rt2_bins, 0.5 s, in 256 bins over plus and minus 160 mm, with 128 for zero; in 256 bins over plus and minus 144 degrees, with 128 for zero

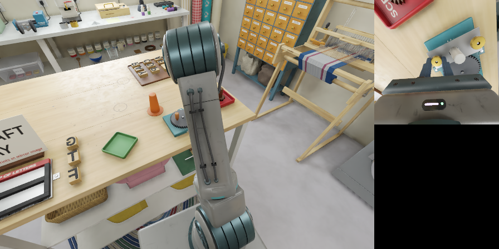R 553 -145 54, 0 0 -100, -96 27 0, 25. Base. Head -23 47. Camera -18 119 568, 63 -26 -73, -38 -92 0

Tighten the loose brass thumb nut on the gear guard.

0 128 128 128 128 128 109 255 128 128 128 128 128
